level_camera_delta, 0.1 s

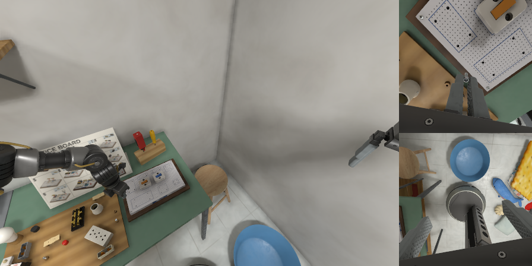R 404 288 171, 0 100 0, 76 0 -66, 110. L -375 729 332, 0 100 0, 91 -1 -40, 8. Base. Head 1 43. Camera 832, 0 69 73, 100 0 0

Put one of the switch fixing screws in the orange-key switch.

R500500500 L535489528500455501498
